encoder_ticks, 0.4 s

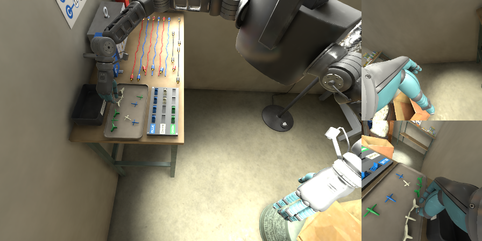R joints 86 55 -96 76 111 -48 -29, 640 -309 41, -5 5 -100, 74 67 0, 6, tips 15 32 124, 16 62 126, 6 43 74, -10 40 66. L joints -11 70 33 133 69 -87 30, 424 394 187, 0 0 -100, -100 0 0, 96, tips 15 12 123, 21 -106 124, 4 -106 125, -13 -107 122. Torso joints 259. Camera 731 234 700, -35 -36 -87, -78 62 5
3026,2677,954,2917,3312,1499,1713,6,15,32,124,16,62,126,6,43,74,-10,40,66,1921,2846,2423,3556,2833,1061,2389,96,15,12,123,21,-106,124,4,-106,125,-13,-107,122,259

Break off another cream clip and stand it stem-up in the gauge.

3011,2672,954,2915,3305,1515,1710,6,15,31,124,15,63,125,6,43,74,-10,40,65,1921,2846,2424,3556,2833,1061,2389,96,15,12,123,21,-106,124,4,-106,125,-13,-107,122,259
